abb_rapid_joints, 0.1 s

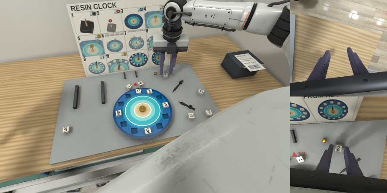R joints 87 60 -92 88 -92 85 59, 496 -379 42, 0 -1 -100, -51 -86 0, 32. L joints 110 52 -110 89 -78 86 -142, 505 316 127, 1 0 -100, -5 100 0, 50. Torso joints 364. Base. Head -32 52. Camera 134 -40 476, 52 -33 -79, -53 -85 0
T_ROB_R: MoveAbsJ [86.5,59.9,-92.0,87.6,-91.8,85.0,58.5], vmax, fine, tool0;
T_ROB_R: g_MoveTo 31.9;
T_ROB_L: MoveAbsJ [109.9,51.6,-110.0,89.3,-77.9,85.8,-141.7], vmax, fine, tool0;
T_ROB_L: g_MoveTo 50.2;
Set_torso [363.8];
Set_base [0.0,0.0,0.0];
Set_head [-31.9,52.0];

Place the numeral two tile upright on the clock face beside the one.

T_ROB_R: MoveAbsJ [85.3,59.8,-92.3,87.6,-92.4,83.6,58.2], vmax, fine, tool0;
T_ROB_R: g_MoveTo 12.9;
T_ROB_L: MoveAbsJ [109.9,51.6,-110.0,89.3,-77.9,85.7,-141.7], vmax, fine, tool0;
Set_base [-0.2,0.0,0.0];
